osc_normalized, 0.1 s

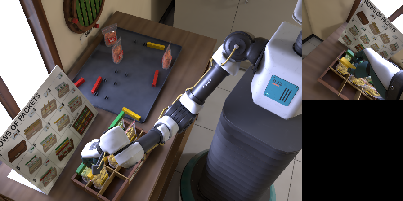R 547 -408 968, 2 15 -99, 24 -96 -14, 8, tips 17 37 125, 23 61 124, 4 59 122, -10 40 66, -22 39 60. Base. Camera 821 22 2044, -47 -34 -82, -59 81 0

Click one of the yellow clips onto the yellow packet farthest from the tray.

[0.000, 0.000, -0.043, 0.000, 0.000, 0.000, 0.99, 0.000, 0.000, 0.000, 0.000, 0.000, 0.000, 0.000, 0.000, 0.000, 0.000, 0.000, 0.000, 0.000, 0.000, 0.000, 0.000, 0.000, 0.000]
